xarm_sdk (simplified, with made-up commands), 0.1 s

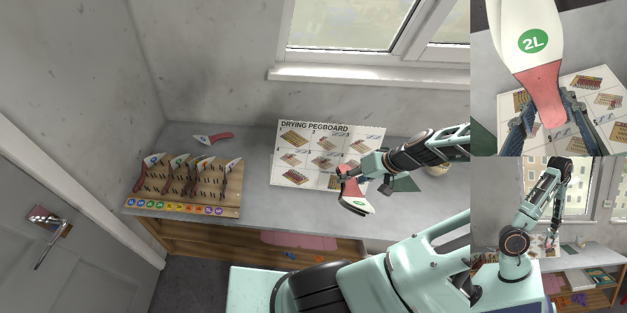R 435 -230 177, 30 16 -94, -3 99 15, 46. Base. Head 6 49. Camera -2 142 763, 66 7 -75, 10 -99 0
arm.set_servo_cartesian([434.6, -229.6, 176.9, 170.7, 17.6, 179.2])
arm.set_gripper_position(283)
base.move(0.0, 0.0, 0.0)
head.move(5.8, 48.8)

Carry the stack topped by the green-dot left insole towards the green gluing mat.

arm.set_servo_cartesian([434.3, -229.4, 177.5, 170.7, 17.5, 179.2])
arm.set_gripper_position(202)
base.move(0.0, -8.1, 0.0)
head.move(5.6, 48.7)
